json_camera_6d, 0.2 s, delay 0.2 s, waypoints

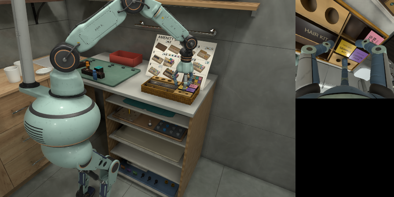R 203 -75 1145, -3 86 50, 87 27 -42, 62, tips 0 -38 146, 34 19 147, -34 20 146. Base. Camera 1390, 2 -87 -50
{"arm": {"position": [0.203, -0.075, 1.145], "rotation": [0.497, -0.426, 0.756, 0.867, 0.271, -0.417], "gripper": 0.062, "thumb": [0.000, -0.038, 0.146], "index": [0.034, 0.019, 0.147], "middle": [-0.034, 0.020, 0.146]}, "base": [0.000, 0.000, 0.000]}

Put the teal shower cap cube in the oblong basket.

{"arm": {"position": [0.198, -0.091, 1.142], "rotation": [0.504, -0.422, 0.753, 0.863, 0.264, -0.430], "gripper": 0.070, "thumb": [0.000, -0.043, 0.146], "index": [0.037, 0.022, 0.147], "middle": [-0.037, 0.022, 0.146]}, "base": [0.000, 0.000, 0.000]}
